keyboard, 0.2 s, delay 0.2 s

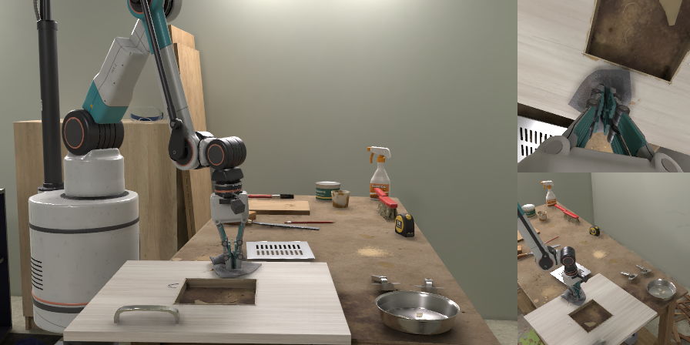R -58 370 1282, 7 100 0, -100 7 -5, 7. Camera 414, 0 13 99, 100 0 0

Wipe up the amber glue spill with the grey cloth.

> d2 w2 x1
